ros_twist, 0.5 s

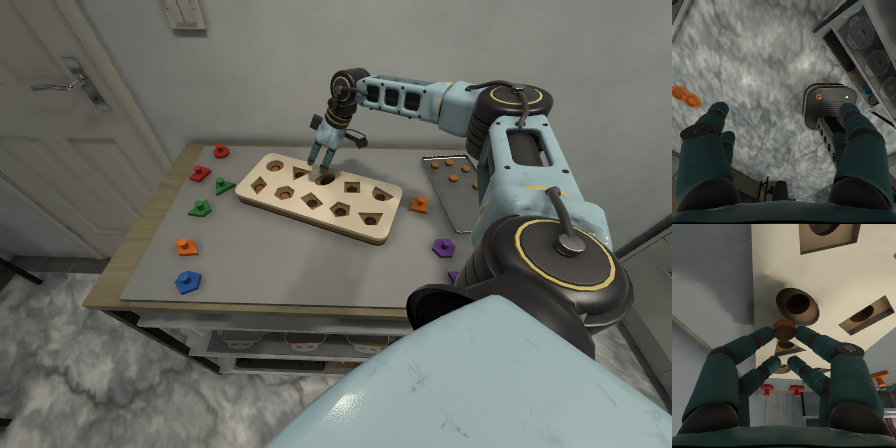R 569 -419 87, 30 22 -93, -58 82 1, 20, tips 18 -17 131, 19 19 132, -19 11 129, -19 -11 129. L 382 421 246, 0 0 -100, 0 -100 0, 112, tips 19 66 131, 19 -66 131, -19 -66 131, -19 66 131. Base. Head -43 51. Camera 108 -52 548, 46 -43 -78, -68 -73 0

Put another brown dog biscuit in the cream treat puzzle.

right_twist: {linear: {x: 0.064, y: 0.051, z: -0.012}, angular: {x: 0.00, y: 0.00, z: 0.00}}
right_gripper: {position: 0.005}
right_thumb: {thumb_x: 0.000, thumb_y: 0.000, thumb_z: 0.000}
right_index: {index_x: 0.000, index_y: 0.000, index_z: 0.000}
right_middle: {middle_x: 0.000, middle_y: 0.000, middle_z: 0.000}
right_ring: {ring_x: 0.000, ring_y: 0.000, ring_z: 0.000}
left_twist: {linear: {x: 0.001, y: 0.002, z: -0.001}, angular: {x: 0.00, y: 0.00, z: 0.00}}
left_gripper: {position: 0.112}
left_thumb: {thumb_x: 0.000, thumb_y: 0.000, thumb_z: 0.000}
left_index: {index_x: 0.000, index_y: 0.000, index_z: 0.000}
left_middle: {middle_x: 0.000, middle_y: 0.000, middle_z: 0.000}
left_ring: {ring_x: 0.000, ring_y: 0.000, ring_z: 0.000}
cmd_vel: {linear: {x: 0.000, y: 0.000}, angular: {z: 0.000}}
head: {pan: 0.00, tilt: 0.00}
